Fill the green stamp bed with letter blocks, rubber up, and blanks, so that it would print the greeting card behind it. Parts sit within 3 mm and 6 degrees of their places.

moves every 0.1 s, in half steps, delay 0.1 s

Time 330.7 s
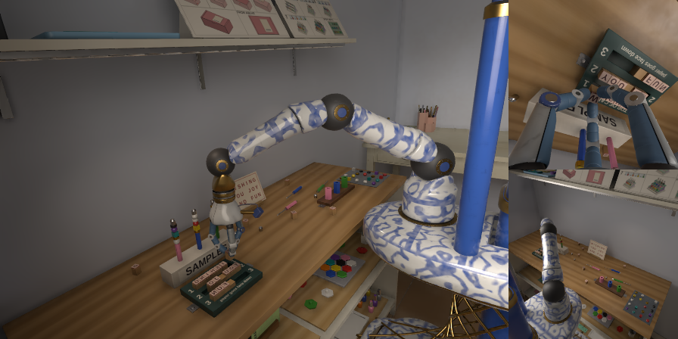C519 R470622442498600497432496427015t500486644i515507645m485507645e548535459

R497510500
R497510503
R497508500500500503500
R496508499
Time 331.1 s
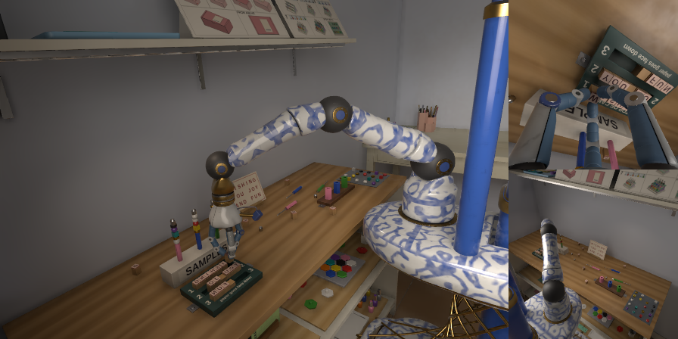C519 R469624442497600497432496427015t500486644i515507645m485507645e547536459

R497508497
R495508496i490498496
R495506496
R495508496
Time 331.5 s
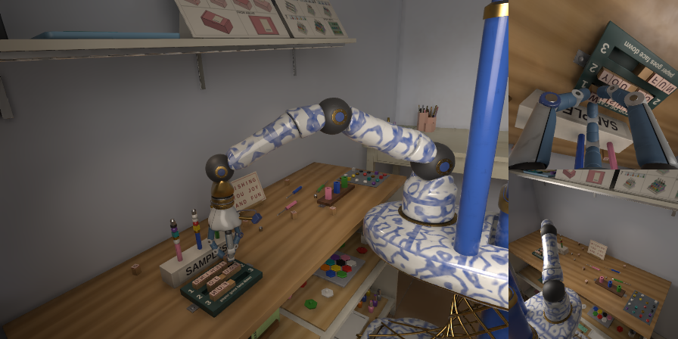C519 R468625442497600497432496427015t500486644i515507645m485507645e547538458

R497510497m510498496
R501510498
R500510500
R500510500
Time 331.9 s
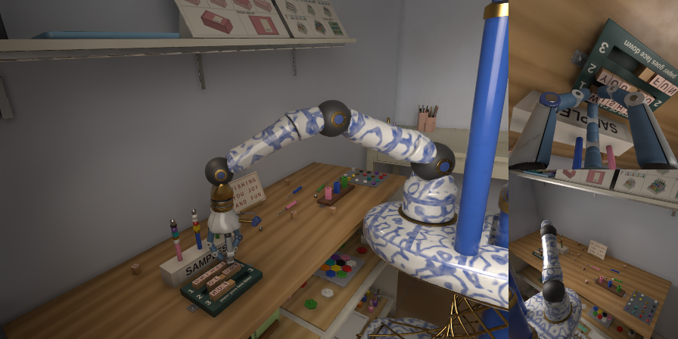C519 R468627441497600497432496427015t500487644i515507645m485507645e546539458

R500506500
hold
R500500500
Ri490498495
hold
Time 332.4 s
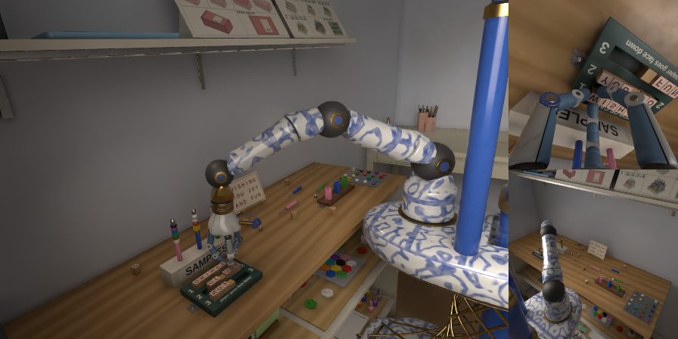C519 R468628441497600497432496427015t500487644i515507645m485507645e546540458

hold
Rt500501500i495499498m505499498
Rt500499500i500500501m501500500
Ri501500500m499501500
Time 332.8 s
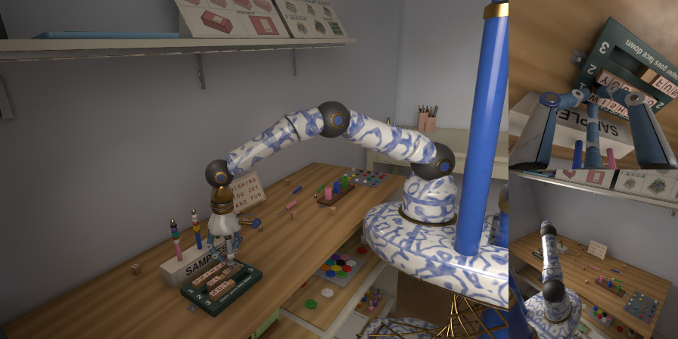C519 R468628441497600497432496427016t500486645i515507646m485507646e546540458

Rt500498500i501501500m499501500
Rt500498500i502501500m499501500
hold
R500496500
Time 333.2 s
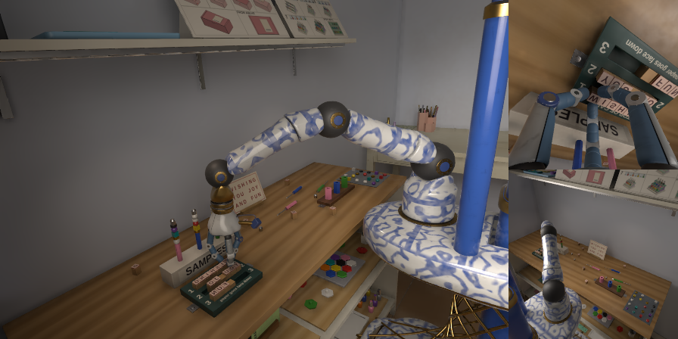C519 R468628441497600497432496427019t500484645i516507645m483508646e546540458

R500492500i502502500
R500484500
R500478500t500498501i501501500m499501500
R502474501t500495501i502502501m497502500
